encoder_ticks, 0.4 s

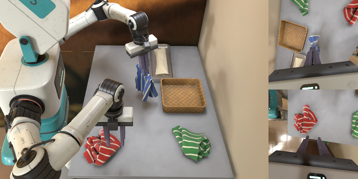R joints 140 59 -120 123 -62 90 -27, 348 -259 142, 0 0 -100, 99 -11 0, 39. L joints 110 22 -86 84 -79 99 -7, 503 80 182, 13 -1 -99, -94 -33 -12, 3. Torso joints 301. Base. Camera 357 -829 938, 8 72 -68, 99 -10 0
3639,2723,686,3442,1338,3076,1738,39,3297,2298,1067,3004,1149,3171,1965,3,301,0,0,2048

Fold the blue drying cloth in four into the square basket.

3638,2724,685,3443,1336,3075,1738,39,3295,2302,1067,2989,1130,3164,1768,3,302,0,0,2048
